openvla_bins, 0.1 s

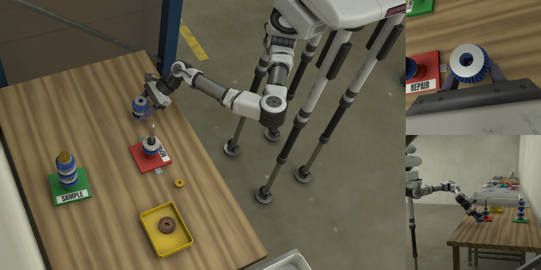R -234 -90 1763, -71 62 32, -46 -76 46, 57. Camera 1457, 14 -57 -81

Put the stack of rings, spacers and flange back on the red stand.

132 121 111 128 128 128 119
